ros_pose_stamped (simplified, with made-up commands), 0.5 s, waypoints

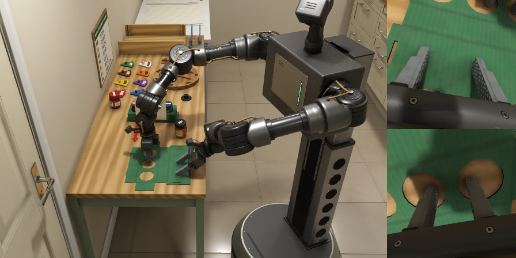R 631 -234 12, 1 0 -100, -37 -93 0, 40. L 537 -114 18, 71 -28 -65, -37 -93 0, 60. Base. Camera 931 1098 1141, -29 -76 -59, -93 36 -1
right_pose: {position: {x: 0.6312, y: -0.2336, z: 0.0121}, orientation: {x: -0.982, y: 0.191, z: -0.004, w: 0.001}}
right_gripper: {position: 0.0401}
left_pose: {position: {x: 0.5367, y: -0.1140, z: 0.0179}, orientation: {x: 0.892, y: -0.170, z: 0.411, w: 0.079}}
left_gripper: {position: 0.0604}
base: {forward: 0.0000, left: 0.0000, turn_left: 0.000}

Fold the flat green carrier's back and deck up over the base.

right_pose: {position: {x: 0.6325, y: -0.2338, z: 0.0069}, orientation: {x: -0.982, y: 0.191, z: 0.001, w: 0.000}}
right_gripper: {position: 0.0001}
left_pose: {position: {x: 0.5378, y: -0.1128, z: 0.0061}, orientation: {x: 0.897, y: -0.172, z: 0.399, w: 0.078}}
